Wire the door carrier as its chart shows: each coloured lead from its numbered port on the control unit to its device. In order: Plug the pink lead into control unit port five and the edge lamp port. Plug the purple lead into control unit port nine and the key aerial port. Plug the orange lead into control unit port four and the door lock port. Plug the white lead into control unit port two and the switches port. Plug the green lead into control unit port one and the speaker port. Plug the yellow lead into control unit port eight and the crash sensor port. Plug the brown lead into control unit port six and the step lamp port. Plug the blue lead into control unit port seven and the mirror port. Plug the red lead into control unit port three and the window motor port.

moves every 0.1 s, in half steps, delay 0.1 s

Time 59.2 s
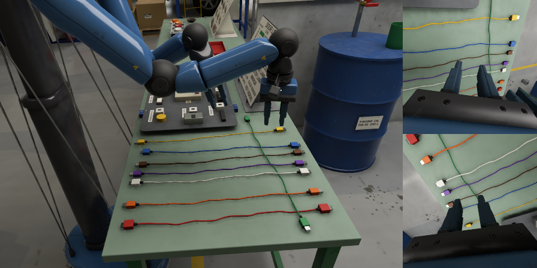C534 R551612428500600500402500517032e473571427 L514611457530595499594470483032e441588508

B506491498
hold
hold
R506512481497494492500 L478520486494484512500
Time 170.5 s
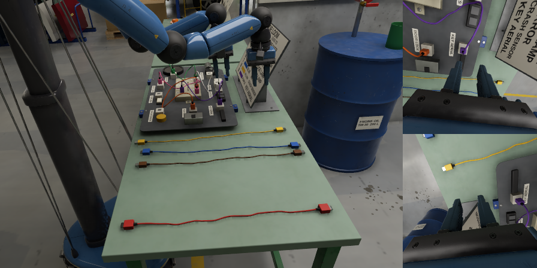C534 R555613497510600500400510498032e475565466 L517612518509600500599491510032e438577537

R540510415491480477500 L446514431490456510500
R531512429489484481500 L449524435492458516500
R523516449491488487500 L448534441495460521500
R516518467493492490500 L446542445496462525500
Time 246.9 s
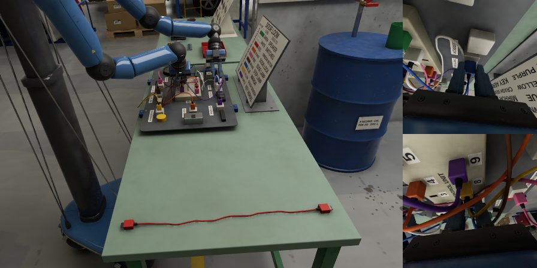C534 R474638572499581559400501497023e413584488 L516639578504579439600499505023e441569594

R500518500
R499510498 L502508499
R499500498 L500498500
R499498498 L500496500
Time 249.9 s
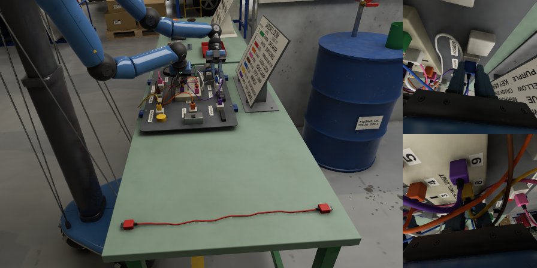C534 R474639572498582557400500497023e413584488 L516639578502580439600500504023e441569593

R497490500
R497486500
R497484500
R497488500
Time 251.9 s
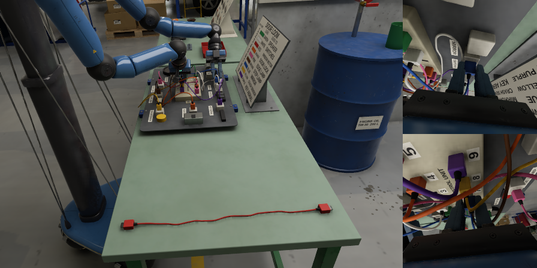C534 R474636572498582558400500496023e413584488 L516639578503580440600500505023e441569593

hold
hold
R497492502
R493488505
R487492509
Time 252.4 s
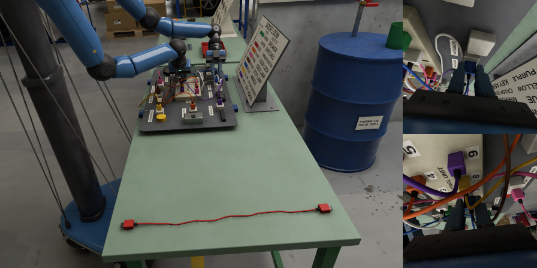C534 R473635572498582557400500496023e413584488 L516639578503580440600500505023e441569593

R480498514
R482504513
R489506508
R498506501
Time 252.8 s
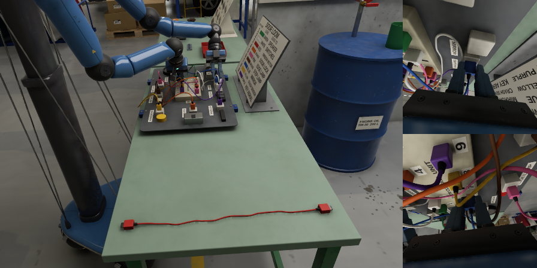C534 R470635575498582557400500496023e411584488 L516639578503580440600500505023e441569593

R508506494
R519504489
R527502486
R530500484
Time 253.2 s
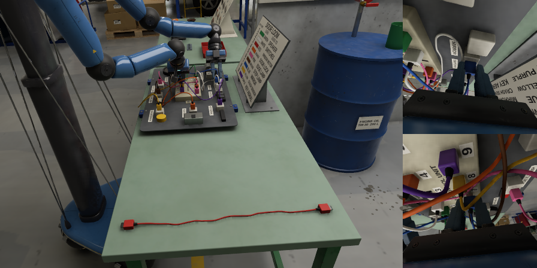C534 R472636573498582558400500496023e412584488 L516639578503580440600500505023e441569593

R528500485
R531498488
R529498492
R513498498
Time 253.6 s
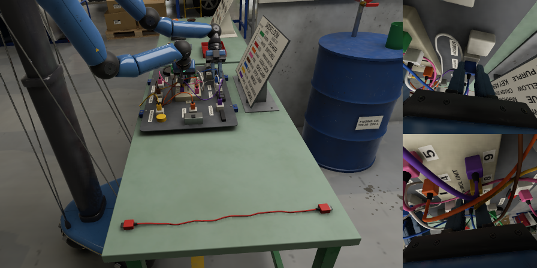C534 R480636570498582558400500496023e417583489 L516639578503580440600500505023e441569593

R497498502
R482500506
R474500509
R473500507
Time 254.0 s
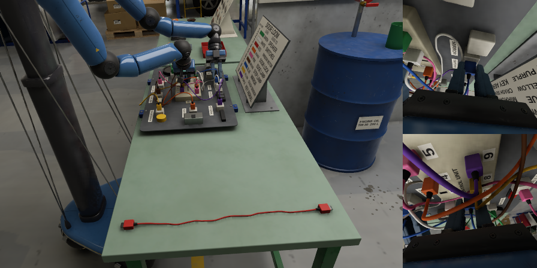C534 R477636571498582557400500496023e416583489 L516639578503580440600500505023e441569593

R478500503
R486500500
hold
hold
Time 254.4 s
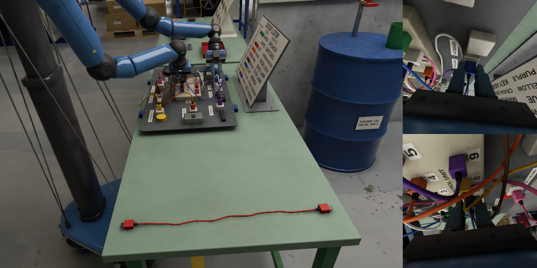C534 R473636572498582557400500496023e413584488 L516639578503580440600500505023e441569593

hold
R501498502
R501498502500498500500
R501504502
R500508500
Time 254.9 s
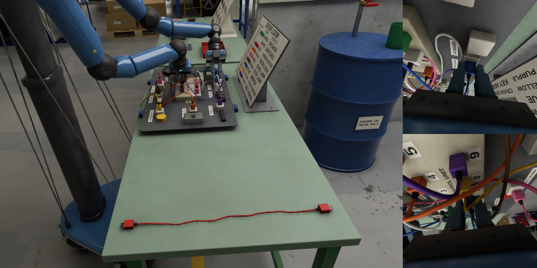C534 R474636572497582557400500495023e413584488 L516639578503580440600500505023e441569593

R500508500
R500508500
R500508500
hold
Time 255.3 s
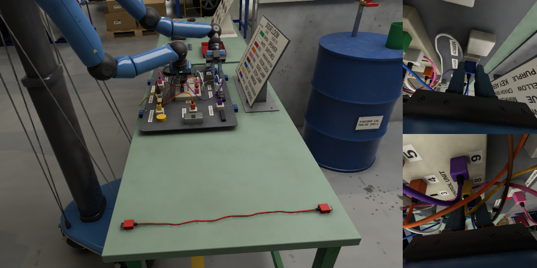C534 R474637572497582558400500495023e413584488 L516639578503580440600500505023e441569593

hold
R498512501
R498518501
R498522501
R498524501
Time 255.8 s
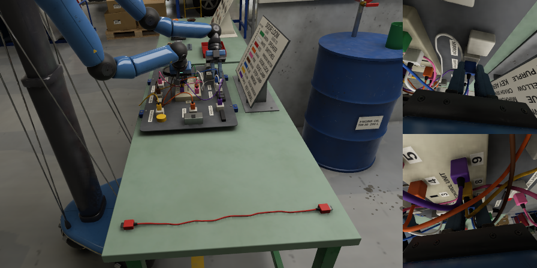C534 R474638572498581558400500495023e413584488 L516639578503580440600500505023e441569593

hold
R498514501
R498504501
R497494500
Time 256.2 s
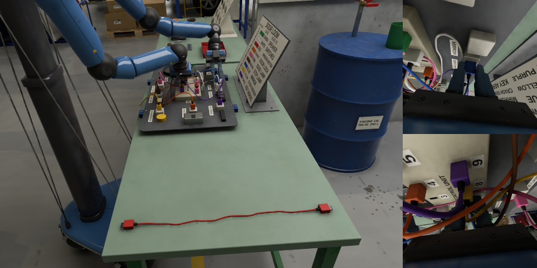C534 R474639572498581558400500495023e413584488 L516639578503580440600500505023e441569593

R497492500
hold
hold
R499498498500500500500 L499498498500500500500
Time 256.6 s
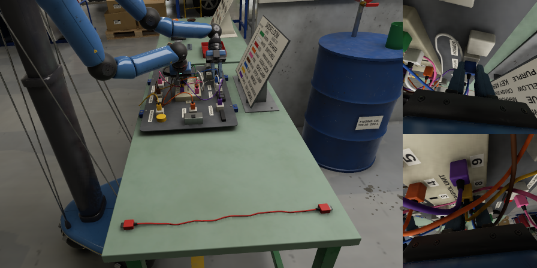C534 R474639572498582557400500496023e413584488 L516639578502579439600500504023e441569593

hold
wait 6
R499498498500500500514 L499498498500500500514
hold
hold
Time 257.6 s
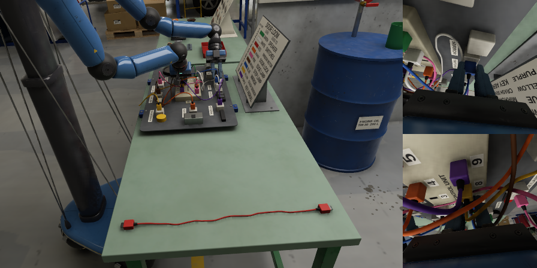C534 R474639572498582557400500496023e413584488 L516639578502579439600500504023e441569593

hold
hold
hold
R499494498 L500494503
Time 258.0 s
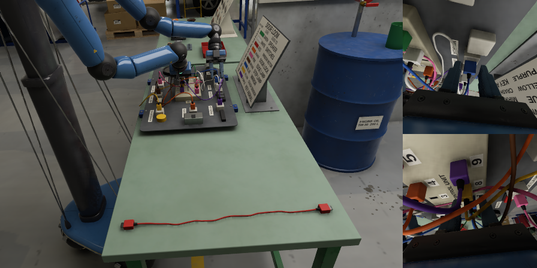C534 R474639572498582557400500496037e413584488 L516639578502579439600500504037e441569593

R499472491498498501500 L500474514502500499500
R500452486494496502500 L500456524
R499452488484496502500 L499448523503500500500
R499462496476494500500 L500448517506502501500
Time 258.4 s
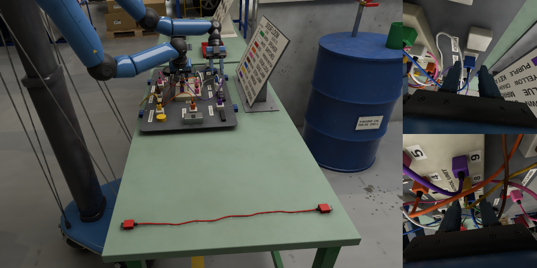C534 R474633570496583555400500494037e413584488 L516633581503580440600500504037e439570594

R501466504468494500500 L501448512508502501500
R501464512461496501500 L502450506511502502500
R500458514457498498500 L501452504511500502500
R501448512456500497500 L499450506510500500500
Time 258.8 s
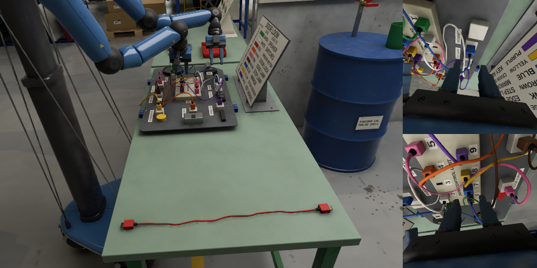C534 R474625570495594534400498491037e419580496 L516622584502584445600500503037e439571594

R498436511457504494500 L495448503510500500500
R495436511461508493500 L494452502510498500500
R496460505477506495500 L496472501
L497492500503500500500
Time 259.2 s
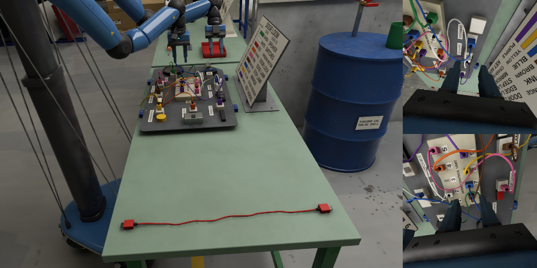C534 R474612573499600503400499495037e425572511 L516611585502588452600500505037e438571592

hold
hold
L502500499
hold
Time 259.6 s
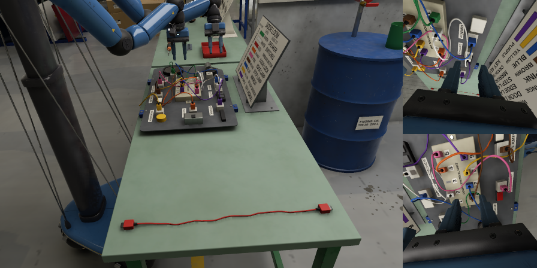C534 R474611573500600500400500496037e425571512 L516610585502588453600500505037e438571592

B501497499
B503489497
B505478493
B507467490
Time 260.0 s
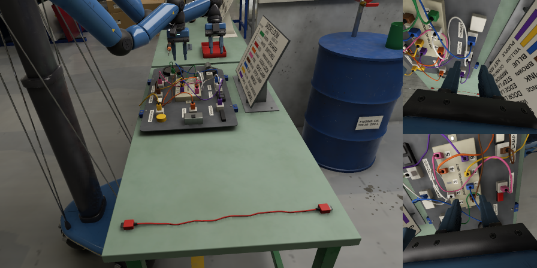C534 R474611572500600499400500496037e426571510 L516610583502588453600500504037e439571590

B509458487
B511450484
B512444482
B513440481
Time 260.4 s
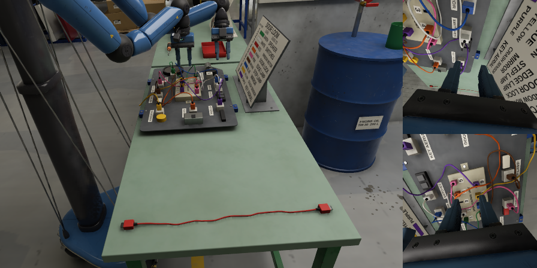C534 R482611545500600500400500501037e431571483 L525610554500588453600500499037e449571561

B514439481
B514438481
B513439481
B512443482
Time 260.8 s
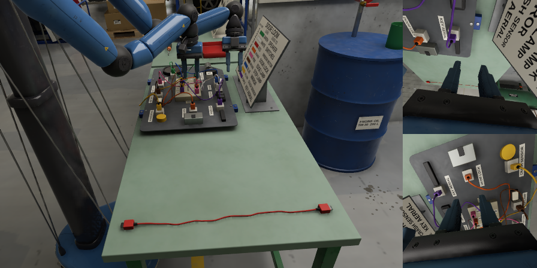C534 R489611515500600500400500506037e434571459 L532610522497588453600500494037e456571537

B511448483
B510455486
B508464489
B506475492
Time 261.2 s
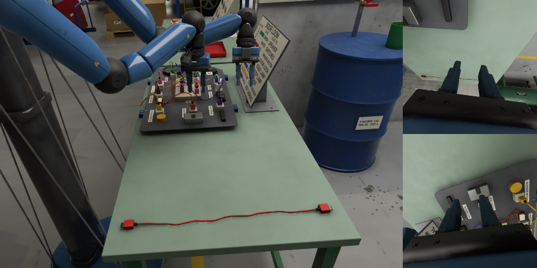C534 R494611484500600500401500511037e437571433 L538610489495589454599500489037e462571510

B503485495
hold
hold
hold
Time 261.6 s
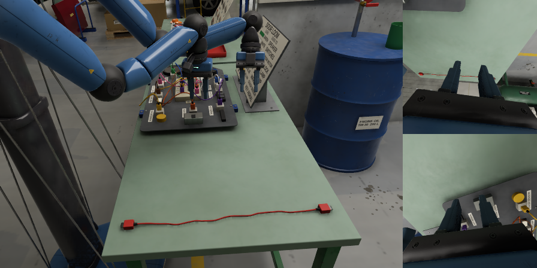C534 R495611475500600500401500513037e437571425 L539610480494589454599500487037e464571501

hold
hold
hold
hold
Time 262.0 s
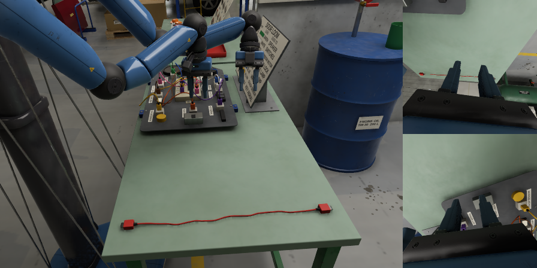C534 R495611477500600500401500512037e437571425 L539610481494588454599500487037e464571501

hold
hold
hold
R500504500 L500504500
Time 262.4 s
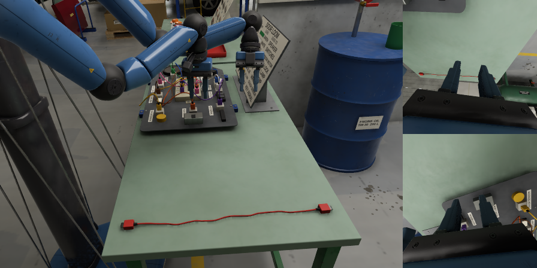C534 R495611476500600500401500513037e437571425 L539610480494588454599500487037e464571501

R499516498e500516500 L499516498e500518500
R499532498e500534500 L499532498e500534500
R500544500e500542500 L500544500e500542500
R501550502e499542498 L503550500e500542500
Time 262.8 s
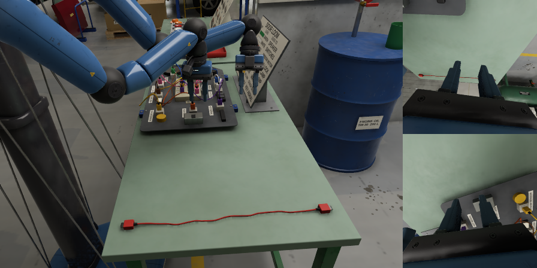C534 R495615476500600500401500513037e437575425 L539614480494588454599500487037e464575501

R500546500e499542498 L500546500e500542500
R500538500e500540500 L498538501e500540500
R500538500e500540500 L497538500e500540500
R499538498e500540500 L499538498e500540500
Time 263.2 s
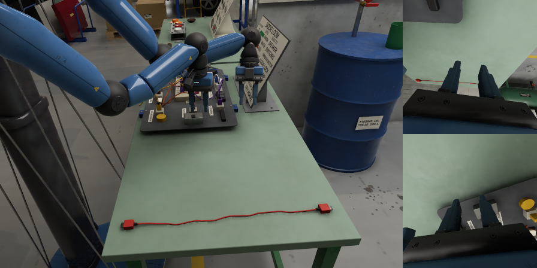C534 R495625476500600500401500513037e437584424 L539624480494588454599500487037e464584501

R499538498e500540500 L500538500e500540500
R500540500e500540500 L500538500e500540500
R500540500e500540500 L500538500e500540500
R500532500e501540502 L500534500e500540500
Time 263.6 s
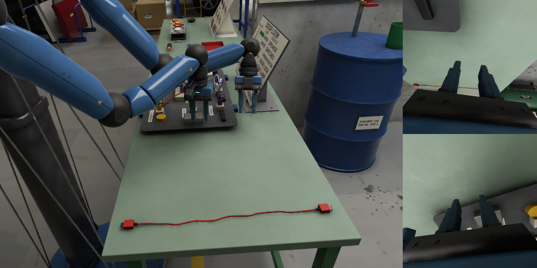C534 R495634476500600500401500513037e437593424 L539633480494588454599500487037e464593501

R500522500e501534502 L500522500e503534500
L500508500
hold
hold
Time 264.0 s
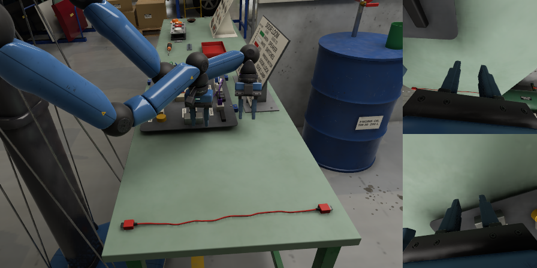C534 R496639476500600500401500513037e437599425 L539638480494588454599500487037e464600501

hold
hold
R538504463502502496500 L495504465499490513500
R576510427504504492500 L489506429500482524500
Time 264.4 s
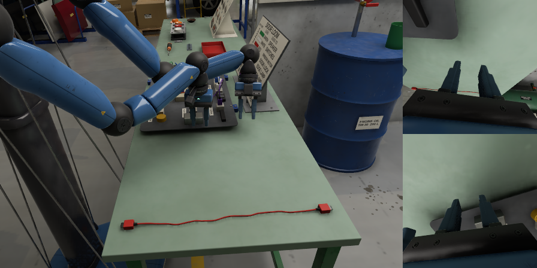C534 R495639476500600500401500513037e437599425 L539638480494588454599500487037e464600501

R586510410503504490500 L487506416502478528500
R582510405502504489500 L484508416504478529500
R577510401502504489500 L479506419504480529500
R571508400499504488500 L474504422505480528500
